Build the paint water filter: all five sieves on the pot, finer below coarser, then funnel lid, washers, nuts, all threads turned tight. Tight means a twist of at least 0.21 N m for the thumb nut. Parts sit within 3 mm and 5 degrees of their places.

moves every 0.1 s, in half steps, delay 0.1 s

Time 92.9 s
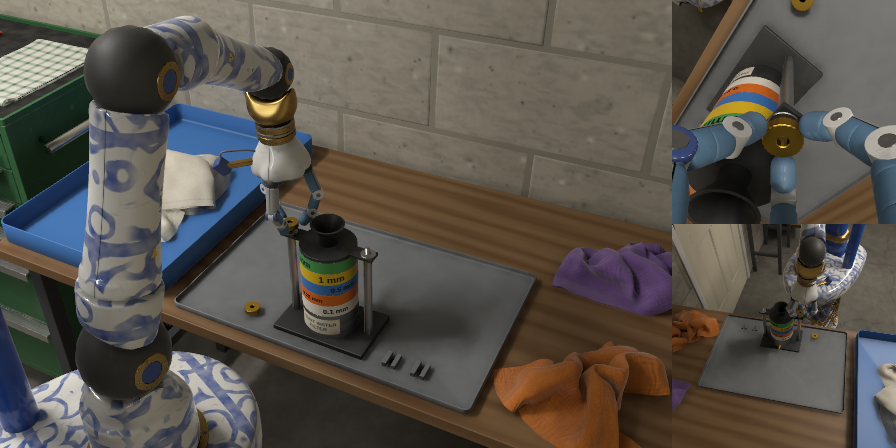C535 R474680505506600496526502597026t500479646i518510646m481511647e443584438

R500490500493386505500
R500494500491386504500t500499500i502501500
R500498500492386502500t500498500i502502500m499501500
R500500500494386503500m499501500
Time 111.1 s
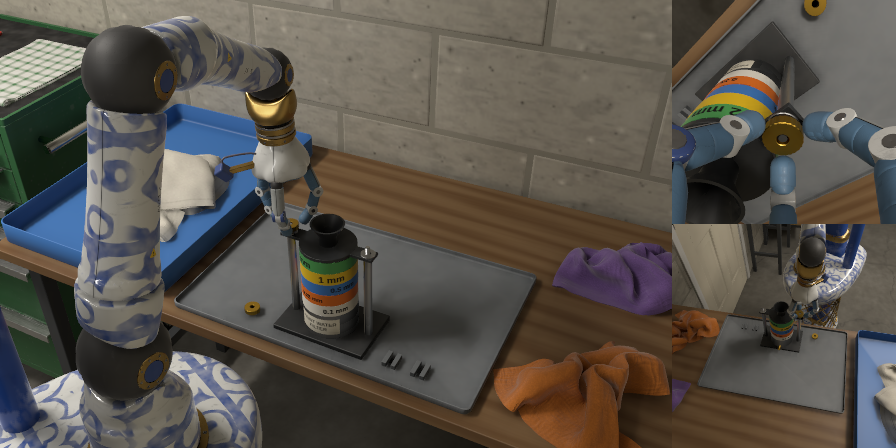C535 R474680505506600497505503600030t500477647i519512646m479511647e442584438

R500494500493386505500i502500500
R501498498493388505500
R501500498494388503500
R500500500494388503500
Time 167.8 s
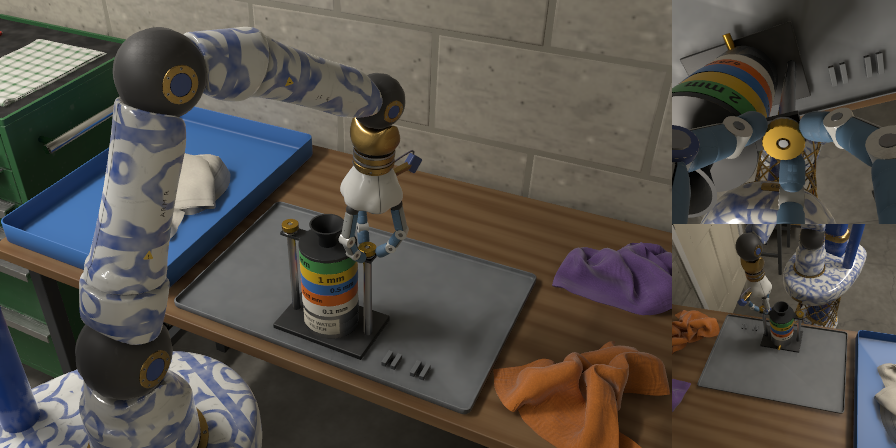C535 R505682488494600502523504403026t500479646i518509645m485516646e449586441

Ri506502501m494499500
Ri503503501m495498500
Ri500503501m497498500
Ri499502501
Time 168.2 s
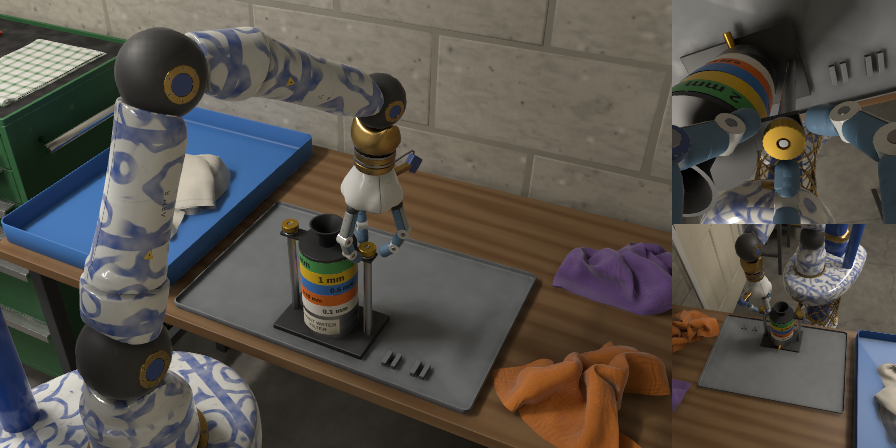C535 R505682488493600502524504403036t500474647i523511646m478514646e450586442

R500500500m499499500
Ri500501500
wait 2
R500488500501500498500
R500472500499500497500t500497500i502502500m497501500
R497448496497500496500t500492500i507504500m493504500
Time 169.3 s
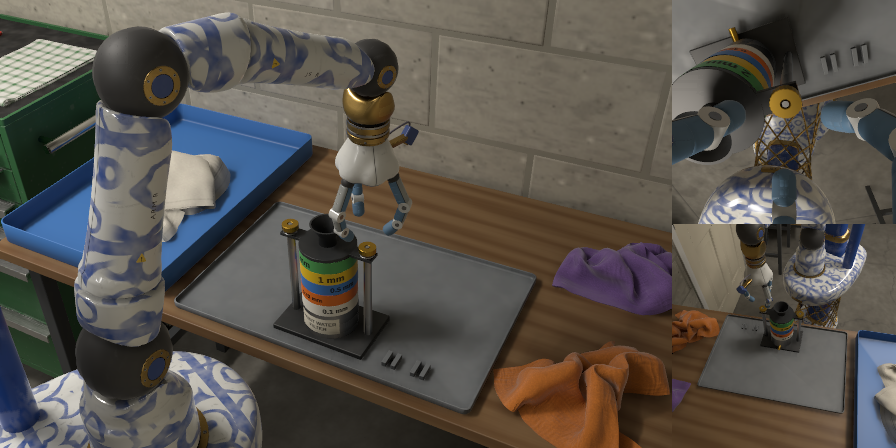C535 R504668486497600501524502403061t500461647i533519647m467519647e445584436

R463426468499500497500
R470446472
R479464479
R490484490i501500500
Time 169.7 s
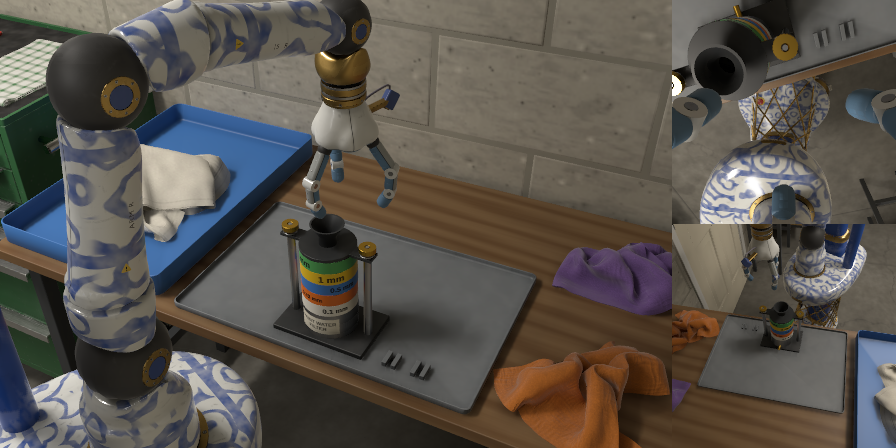C535 R497652480500600501524501403089t500448647i545526647m455526647e437581425

hold
hold
hold
hold
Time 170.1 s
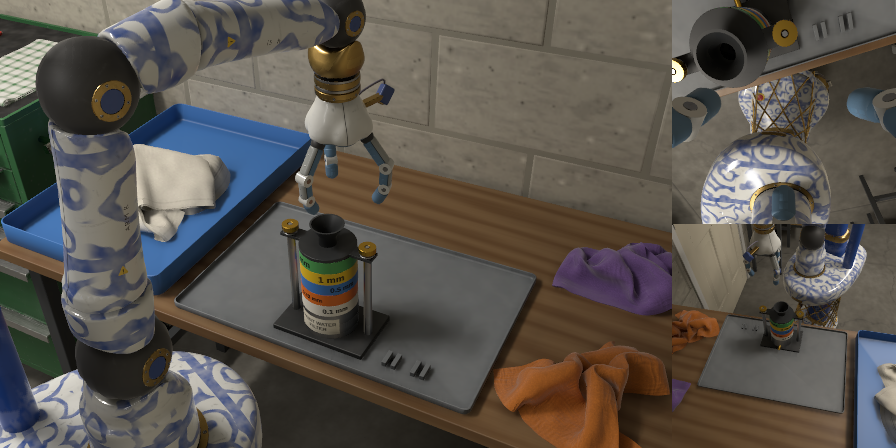C535 R496650479500600500524500403089t500447647i546526647m454526647e436581424

hold
hold
R500498500
hold
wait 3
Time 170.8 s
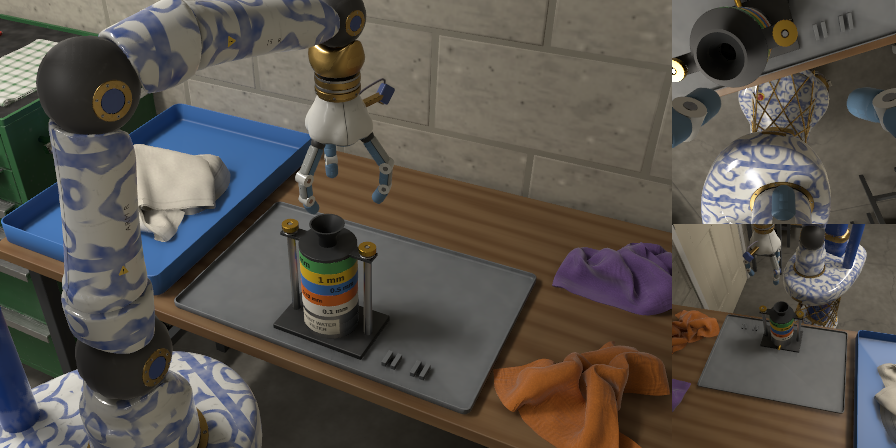C535 R496650479500600500524500403089t500447647i546526647m454526647e436581424

hold
hold
hold
hold
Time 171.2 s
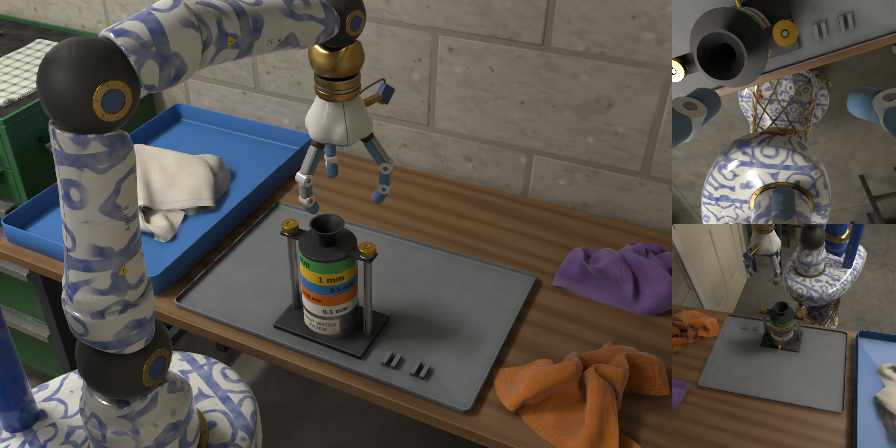C535 R496650479500600500524500403089t500447647i546526647m454526647e436581424

hold
hold
hold
hold
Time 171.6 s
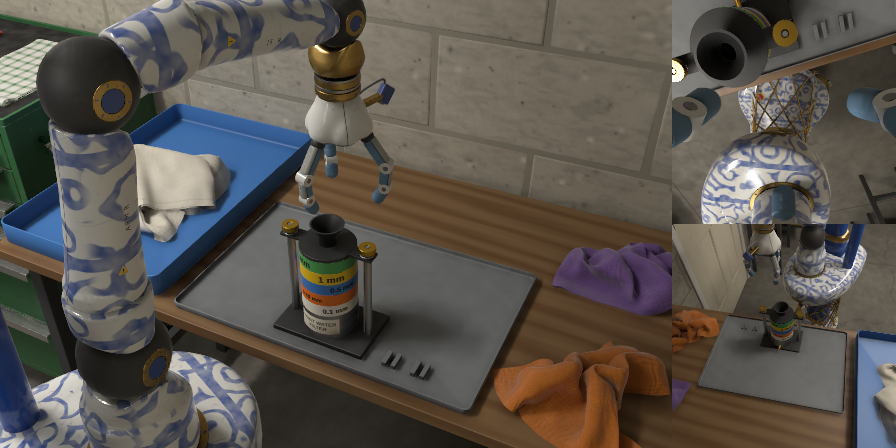C535 R496650479500600500524500403089t500447647i546526647m454526647e436581424

done
